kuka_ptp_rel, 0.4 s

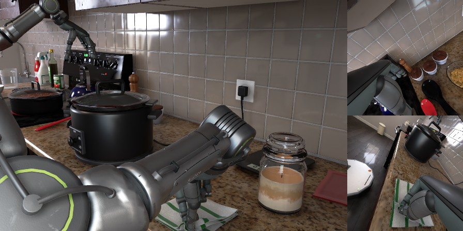R joints -1 45 100 76 -81 -64, 446 -449 20, -2 -5 -100, 34 94 -5, 0, tips 18 44 149, 20 62 150, 7 52 88, -12 48 79, -25 47 71. L joints 34 52 98 48 -91 16, 688 495 307, 0 0 -100, -100 0 0, 114, tips 18 13 147, 25 -124 148, 5 -124 149, -15 -125 145, -33 -123 122. Torso joints 928. Camera 37 -846 403, 66 71 -26, 73 -68 0

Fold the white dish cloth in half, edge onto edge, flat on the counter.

R: PTP_REL {A1 0.05, A2 0.01, A3 0.02, A4 0.01, A5 -0.04, A6 0.06}
R: GRIP(0.3)
R: SET_thumb({thumb_x 0.7, thumb_y 8.2, thumb_z -3.0})
R: SET_index({index_x 1.1, index_y -8.0, index_z -2.8})
R: SET_middle({middle_x 0.1, middle_y -0.9, middle_z -4.3})
R: SET_ring({ring_x -0.6, ring_y 0.2, ring_z -5.0})
R: SET_little({little_x 0.9, little_y 1.0, little_z -3.8})
